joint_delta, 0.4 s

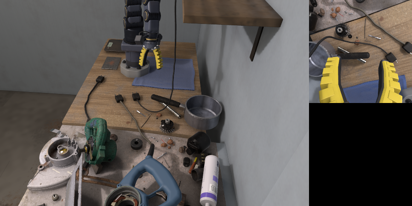R joints -22 4 0 31 -12 9 -120, 351 119 250, 29 1 -96, -44 -89 -14, 55. Camera 1140 189 710, -77 -5 -64, -8 100 2

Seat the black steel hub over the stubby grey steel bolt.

R589555460506409392427498
